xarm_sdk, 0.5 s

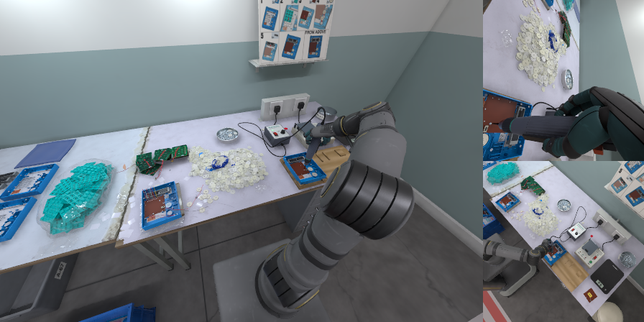R 403 -281 184, 36 -29 -89, 64 77 1, 31, tips 14 15 105, 21 58 106, 6 58 105. Base. Head -17 45. Camera 17 134 573, 68 -21 -71, -29 -96 0
arm.set_servo_cartesian([402.8, -280.8, 184.1, 179.3, 27.7, 139.9])
arm.set_gripper_position(322)
arm.move_thumb(13.7, 14.9, 105.0)
arm.move_index(20.8, 58.1, 105.6)
arm.move_middle(5.7, 58.1, 105.4)
base.move(0.0, 0.0, 0.0)
head.move(-17.1, 45.1)

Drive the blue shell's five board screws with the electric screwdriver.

arm.set_servo_cartesian([402.6, -280.6, 185.0, 179.3, 27.7, 139.9])
arm.set_gripper_position(166)
arm.move_thumb(14.1, 35.9, 100.0)
arm.move_index(19.3, 48.8, 103.0)
arm.move_middle(5.3, 47.8, 101.5)
